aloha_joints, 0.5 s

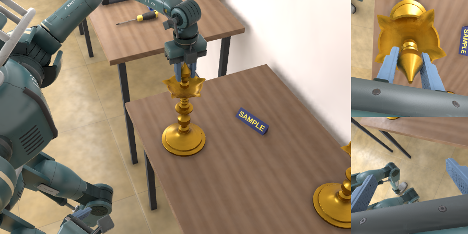R joints 2 67 26 125 -64 87 -16, 345 -270 277, 23 70 -67, 84 -49 -23, 110. L joints 126 37 -117 85 -62 90 155, 502 220 299, 0 2 -100, 92 40 1, 34. Torso joints 319. Base. Camera 507 -647 1032, -3 69 -73, 100 4 0
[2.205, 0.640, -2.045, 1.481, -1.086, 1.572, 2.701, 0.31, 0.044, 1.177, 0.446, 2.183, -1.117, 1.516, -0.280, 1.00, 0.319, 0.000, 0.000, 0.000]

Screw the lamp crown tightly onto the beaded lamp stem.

[2.195, 0.643, -2.048, 1.488, -1.094, 1.561, 2.703, 0.00, 0.044, 1.178, 0.446, 2.184, -1.118, 1.516, -0.280, 1.00, 0.320, 0.000, 0.000, 0.000]
